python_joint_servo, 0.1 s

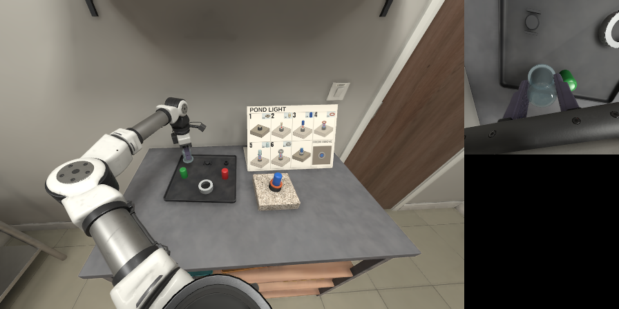R joints -45 101 92 77 79 91 48, 839 68 93, 0 0 -100, -99 -17 0, 38. Torso joints 606. Base. Head -12 40. Camera 253 -17 557, 75 -16 -64, -21 -98 0
arm.servo_j([-0.790, 1.762, 1.600, 1.344, 1.382, 1.583, 0.846])
arm.gripper.move(0.038)
torso.move(0.606)
base.move(0.000, 0.000, 0.000)
head.move(-0.208, 0.699)

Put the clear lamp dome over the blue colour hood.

arm.servo_j([-0.789, 1.821, 1.552, 1.375, 1.333, 1.635, 0.810])
arm.gripper.move(0.036)
head.move(-0.205, 0.699)
